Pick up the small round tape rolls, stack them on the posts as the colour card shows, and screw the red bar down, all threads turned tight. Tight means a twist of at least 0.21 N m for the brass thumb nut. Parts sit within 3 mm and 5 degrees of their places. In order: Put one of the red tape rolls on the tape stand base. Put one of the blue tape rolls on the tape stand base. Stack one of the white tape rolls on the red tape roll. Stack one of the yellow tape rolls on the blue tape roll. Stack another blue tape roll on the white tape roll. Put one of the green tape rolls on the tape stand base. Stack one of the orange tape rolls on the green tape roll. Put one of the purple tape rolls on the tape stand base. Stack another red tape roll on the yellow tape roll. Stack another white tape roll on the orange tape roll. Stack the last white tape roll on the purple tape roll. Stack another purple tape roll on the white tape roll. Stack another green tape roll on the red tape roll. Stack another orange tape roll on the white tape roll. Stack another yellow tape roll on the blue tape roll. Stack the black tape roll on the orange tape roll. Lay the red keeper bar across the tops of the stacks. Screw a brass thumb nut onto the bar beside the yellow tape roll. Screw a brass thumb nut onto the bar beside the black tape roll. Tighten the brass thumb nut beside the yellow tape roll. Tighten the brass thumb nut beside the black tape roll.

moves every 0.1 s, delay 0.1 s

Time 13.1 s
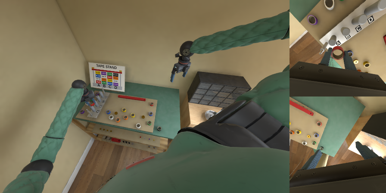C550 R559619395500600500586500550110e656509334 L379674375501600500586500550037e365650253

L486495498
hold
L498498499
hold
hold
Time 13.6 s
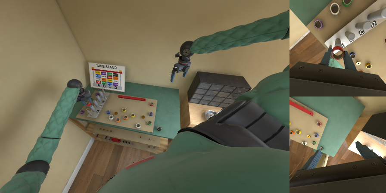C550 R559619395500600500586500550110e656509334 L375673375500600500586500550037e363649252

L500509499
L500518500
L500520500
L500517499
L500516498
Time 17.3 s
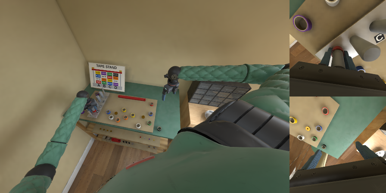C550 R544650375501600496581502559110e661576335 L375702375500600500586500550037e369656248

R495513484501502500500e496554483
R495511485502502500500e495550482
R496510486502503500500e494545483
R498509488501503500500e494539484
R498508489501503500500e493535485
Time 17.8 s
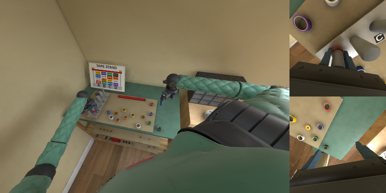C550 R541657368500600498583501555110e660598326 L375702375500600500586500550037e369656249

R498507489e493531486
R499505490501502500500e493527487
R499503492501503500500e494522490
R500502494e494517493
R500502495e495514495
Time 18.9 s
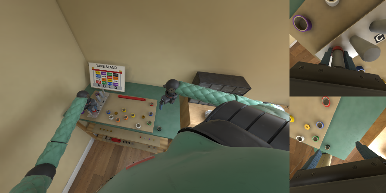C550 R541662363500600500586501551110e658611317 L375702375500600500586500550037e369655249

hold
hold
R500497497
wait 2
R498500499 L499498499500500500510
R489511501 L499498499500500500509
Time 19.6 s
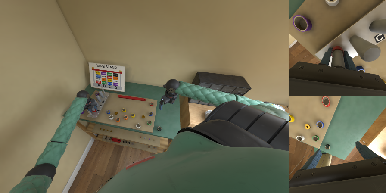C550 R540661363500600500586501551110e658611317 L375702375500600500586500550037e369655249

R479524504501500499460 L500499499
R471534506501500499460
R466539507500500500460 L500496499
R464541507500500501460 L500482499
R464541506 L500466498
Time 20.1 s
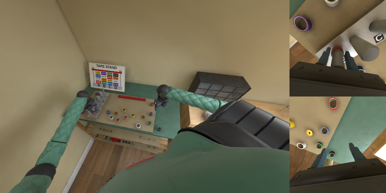C550 R526680366500600500586500550069e643632320 L375699375500600500586500550046e369655249

R468536505501500500500 L499452498e490488510
R474530505 L501448497e489486512
R480523503 L510451495500502500500
R485516502 L521460491500504500506e493490508
R493506501 L533486486500506500500e498498501
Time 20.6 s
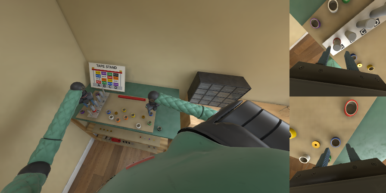C550 R513696369501600500586499551052e629645320 L380676374500600500588500548051e364650251

L542509482500508500500
L546524481499509500500
L546526481500509499500
R500499499 L545526482500509499500
L543526482500509500500
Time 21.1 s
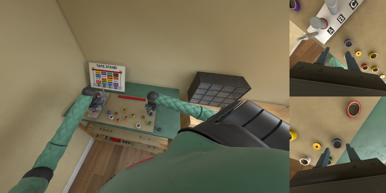C550 R512696369500600500586500550052e628646321 L403686365500600500594500534052e369657246

L539522484500508500500
L533519486500506500500
L525514489500505500500
L517509492500503499500
L509504495500502499500
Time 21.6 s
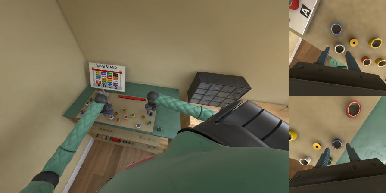C550 R512696369500600500586500550052e628646321 L419695359500600500597500523052e374662242

hold
L499499499500500500500
hold
R500500499 L500500499
R499508499 L500508499
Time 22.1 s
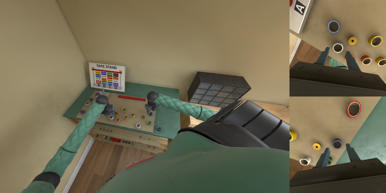C550 R512696369500600500586500550052e628646321 L419696359500600500597500523052e375662242

R499516498 L500516499
R499517498 L499518499
R499515499 L499516499
R499512499 L500512499
R500508499500500500477 L500508499500500500477
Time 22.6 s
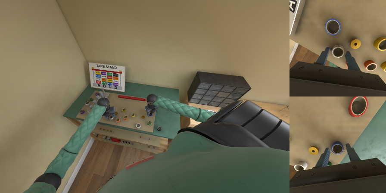C550 R512705369500600500586500550052e627648319 L419705359500600500597500523052e376663241

R500504499 L500504499
hold
L500500499
hold
hold
R499497499 L499498498
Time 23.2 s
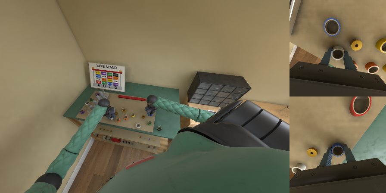C550 R512707369500600500586500550037e627649318 L419706359500600500597500523037e377664241

R498489500 L498491498
R494479501 L496483497
R480475504 L487476492501499500500
R464475508 L477473486500498500500e482491492
R453480511 L466478481500497500500e477490486
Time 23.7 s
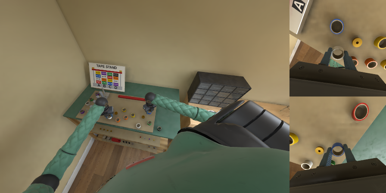C550 R503698372500600500586500550037e619651323 L414698356500600500597500524037e371661238

R449486513 L461485479500497500500
R447489513 L460488478500496500500
R449488513 L463488479500497500500
R450488513 L468490481500497500500
R449488514 L473492484
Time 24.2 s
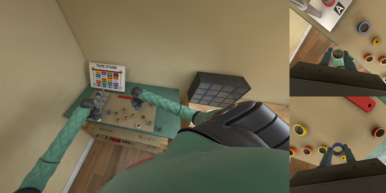C550 R477691379501600500586500550037e592660334 L395692346500600500595500530037e362657225

R448489513 L480493488500498500500
R449489513 L485495491
R448489514 L492497495
R448489514
R450489513
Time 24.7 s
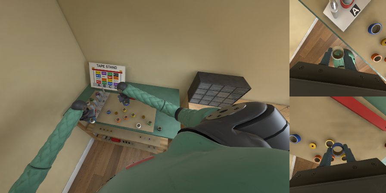C550 R450687386501600500586499550037e564661343 L389690342500600500595500532037e359655221

R449488514
R450488513 L501498499
R450488513
R450488514
R449489514
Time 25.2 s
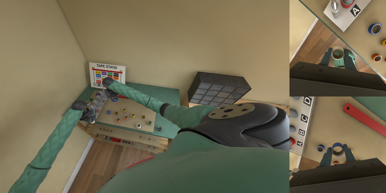C550 R422681394501600500586499550037e536656350 L389690342500600500595500532037e359655221

R450489513
R450488514
R451488514
R453489513
R459490511
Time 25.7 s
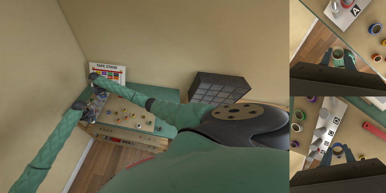C550 R395676401501600500586499550037e509645353 L390690342500600500595500532037e360655220

R465491510
R474492508
R482494505
R491496502
hold
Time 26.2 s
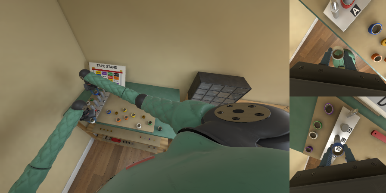C550 R382673405501600500586499550037e497638354 L390690342500600500595500532037e360655220

hold
hold
hold
R502499500 L502499500
R502498501
R503498501
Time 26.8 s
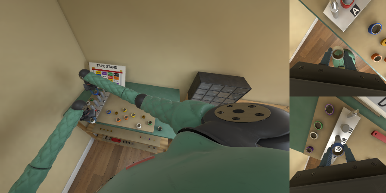C550 R382674405501600500586499550037e497638354 L390690342500600500595500532037e360655221

R502498500 L502498500
hold
hold
R501510499
R501521499
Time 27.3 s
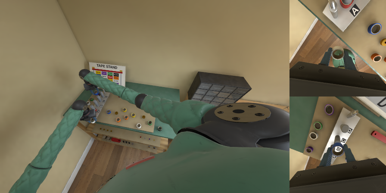C550 R382675405501600500586499550037e497638354 L390690342500600500595500532037e360655221

R502523499
R502518499
R501521499
R501526499
R501530500
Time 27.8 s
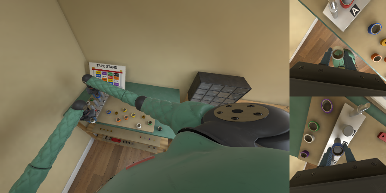C550 R382688405501600500586499550037e496641351 L390690342500600500595500532037e360655221

R502532500
R502527500e492497497
R502520499500500501510
R502509500500500501509
R502503499
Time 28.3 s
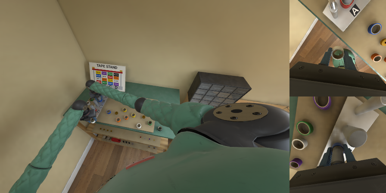C550 R382702405500600500586500550046e496643349 L390690342500600500595500532037e360655221

hold
R501496499
R501483500
R502468500
R502455499
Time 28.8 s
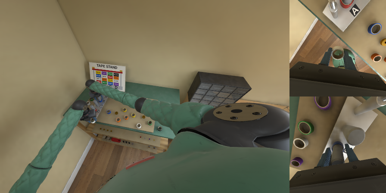C550 R382695405500600500586500550046e497642350 L390690342500600500595500532037e360655221

R505451497
R517461492
R532477485
R544493480
R547504478500500500506e541520496 L501496501
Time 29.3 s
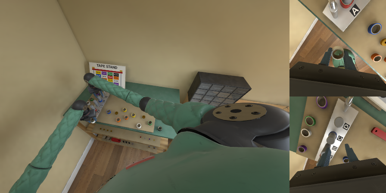C550 R393679400499600500586500550046e509647351 L390690342500600500595500532037e360655221

R550510477e544521494 L497487509
R549510478 L493477520
R549511478 L490469529e494487537
R548510478 L488466534e484474542
R549511477 L486470539500499500500e486472544
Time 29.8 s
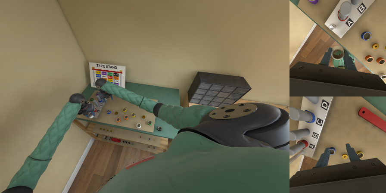C550 R418685388499600501586500551052e535659346 L385678354500600500595500531037e356649233

R548510477 L484479541
R549510477 L486489539
R550509477 L488495535
R550510477 L491499527
R549510478 L494499518
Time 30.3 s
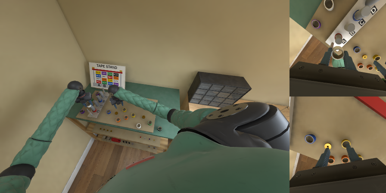C550 R443690377499600501586500551052e561665338 L378673373500600500595500532037e355642250

R547509478 L496499509
R544508479
R540507480
R534506483
R526505488
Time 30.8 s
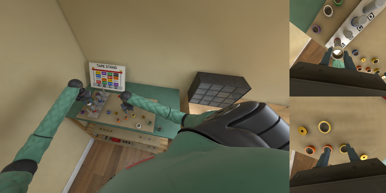C550 R465695367499600501586500550052e584666329 L376673375500600500595500532037e355641252

R518503492
R509501495
hold
hold
R500499498
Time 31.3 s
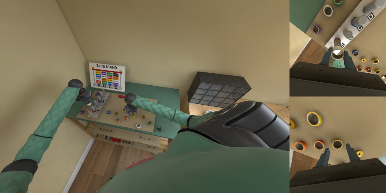C550 R470696365500600500586500550052e589665327 L376673375500600500595500532037e355641252

hold
L500498498
R500499498 L500498498
L500498498
hold
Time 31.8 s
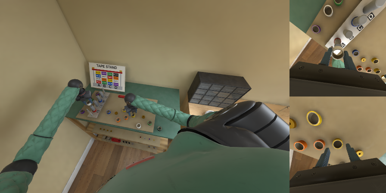C550 R470696364500600500586500550052e589665327 L376673375500600500595500532037e355641252

hold
L500510499
L500520499
L501521499
L501517500
L501517499
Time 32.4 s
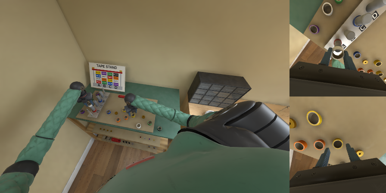C550 R470696364500600500586500550052e589665327 L376681375500600500595500532037e357643251

L500519499
L500524499
L500526499
L500522499
L500516498500500500510
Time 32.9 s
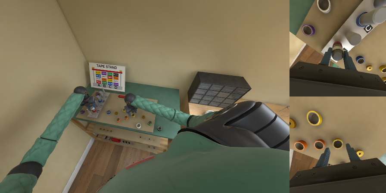C550 R470696364500600500586500550052e589665327 L376693375500600500595500532037e360647250

L500508498500500500509
L500502499
L500500499
L500496499
L500482498
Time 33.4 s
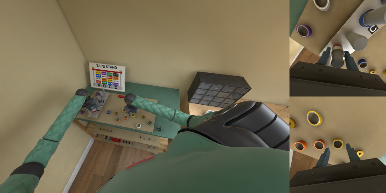C550 R470696364500600500586500550052e589665327 L376697375500600500595500532046e360647250

L500466499e493490508
L500454499e490486510
L503448499
L517457498
L532474497500500500506
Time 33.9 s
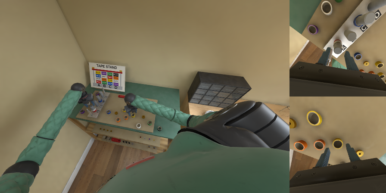C550 R470696364500600500586500550052e589665327 L377677375500600500595500532046e356642252

L543497496
L545517496
L544532496
L537536497
L530534496
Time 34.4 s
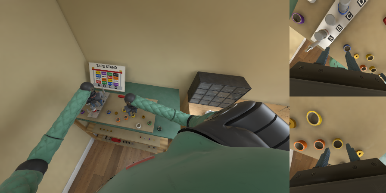C550 R470696364500600500586500550052e588665327 L398682374500600500595500532052e366650254

L526530496
L519522497
L514515497
L507507498
hold
